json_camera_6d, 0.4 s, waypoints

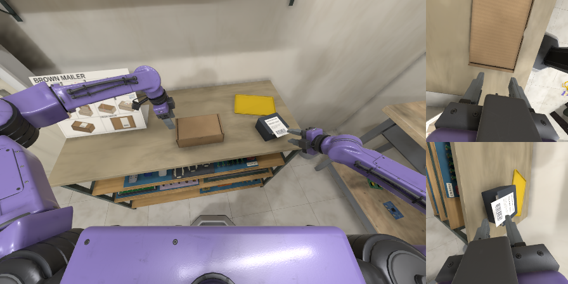R 352 -27 646, -29 -24 92, -24 -92 -32, 36. L -187 -95 649, 12 53 84, 16 82 -54, 56. Base. Head 0 57. Camera 1496, 0 -54 -84
{"right": {"position": [0.352, -0.027, 0.646], "rotation": [-0.925, 0.317, -0.209, -0.242, -0.916, -0.319], "gripper": 0.036}, "left": {"position": [-0.187, -0.095, 0.649], "rotation": [0.978, -0.206, -0.016, 0.165, 0.823, -0.543], "gripper": 0.056}, "base": [0.000, 0.000, 0.000], "head": [0.000, 1.002]}

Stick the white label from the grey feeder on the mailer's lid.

{"right": {"position": [0.354, -0.018, 0.661], "rotation": [-0.925, 0.317, -0.207, -0.242, -0.916, -0.321], "gripper": 0.036}, "left": {"position": [-0.200, -0.096, 0.650], "rotation": [0.978, -0.209, -0.022, 0.165, 0.829, -0.535], "gripper": 0.056}, "base": [0.000, 0.000, 0.000], "head": [0.002, 0.999]}
